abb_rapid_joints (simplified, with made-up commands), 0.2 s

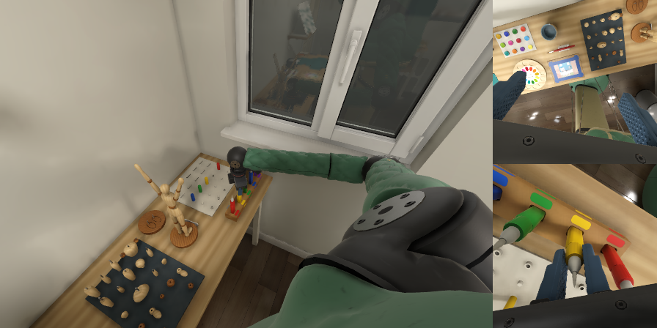R joints 26 58 -46 109 57 -85 151, 634 -388 895, 0 0 -100, -94 35 0, 19. L joints 144 61 -114 120 123 -99 56, 562 309 1551, 0 0 -100, 0 -100 0, 110. Torso joints 888. Base. Head -37 43. Camera 127 -49 1652, 58 -43 -69, -60 -80 0
T_ROB_R: MoveAbsJ [25.7,57.6,-46.5,109.2,57.1,-85.2,150.8], v10, fine, tool0;
T_ROB_R: g_MoveTo 19.5;
T_ROB_L: MoveAbsJ [144.4,61.0,-114.5,120.1,123.3,-98.6,56.2], v10, fine, tool0;
T_ROB_L: g_MoveTo 110.0;
Set_torso [888.4];
Set_base [0.0,0.0,0.0];
Set_head [-36.6,43.5];

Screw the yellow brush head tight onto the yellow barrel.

T_ROB_R: MoveAbsJ [25.6,57.5,-46.3,109.2,57.1,-85.4,157.2], v10, fine, tool0;
T_ROB_R: g_MoveTo 34.4;
T_ROB_L: MoveAbsJ [144.4,60.9,-114.5,120.1,123.3,-98.7,56.1], v10, fine, tool0;
